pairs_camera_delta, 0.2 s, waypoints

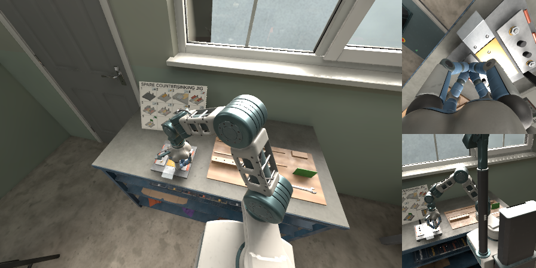R -98 148 756, 0 67 74, 20 -73 66, 5, tips 0 -12 157, 12 0 157, 0 12 157, -11 0 157. Base. Camera 729, 0 -67 -74

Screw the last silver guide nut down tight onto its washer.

position x=+0 y=+0 z=+0 rotation rx=+0.0 ry=-17.8 rz=-19.7 grip=-5 thumb thumb_x=+0 thumb_y=+2 thumb_z=-1 index index_x=-3 index_y=+0 index_z=-2 middle middle_x=+0 middle_y=-3 middle_z=-2 ring ring_x=+4 ring_y=+0 ring_z=-2 | base forward=+0 left=+0 turn_left=+0.0
